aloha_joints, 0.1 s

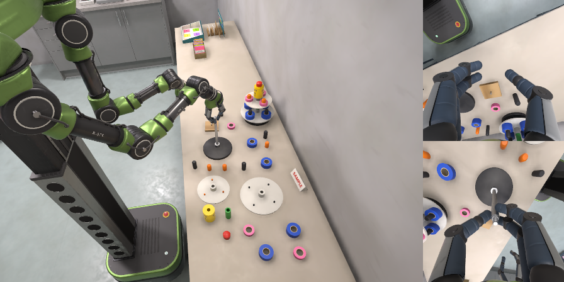R joints -41 27 78 -12 -67 -162, 562 163 218, 0 0 -100, -92 -40 0, 2, tips 0 -11 143, 12 11 145, -12 5 145. L joints 24 -9 111 -25 -70 -140, 407 411 133, 0 0 -100, 47 88 0, 40, tips 0 29 145, 12 -28 146, -12 -28 146. Torso joints 809. Base. Camera 486 -746 1044, 3 68 -73, 99 -13 -7
[0.410, -0.165, 1.940, -0.437, -1.227, -2.440, 0.32, 0.000, 0.029, 0.145, 0.012, -0.028, 0.146, -0.012, -0.028, 0.146, -0.708, 0.480, 1.367, -0.209, -1.178, -2.827, 0.02, 0.000, -0.011, 0.143, 0.012, 0.011, 0.145, -0.012, 0.005, 0.145, 0.809, 0.000, 0.000, 0.000]

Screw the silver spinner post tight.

[0.410, -0.165, 1.940, -0.437, -1.227, -2.440, 0.32, 0.000, 0.030, 0.145, 0.012, -0.028, 0.147, -0.012, -0.028, 0.147, -0.762, 0.538, 1.270, -0.539, -1.359, -2.252, 0.00, 0.000, -0.008, 0.142, 0.012, 0.005, 0.144, -0.012, 0.002, 0.144, 0.809, 0.000, 0.000, 0.000]
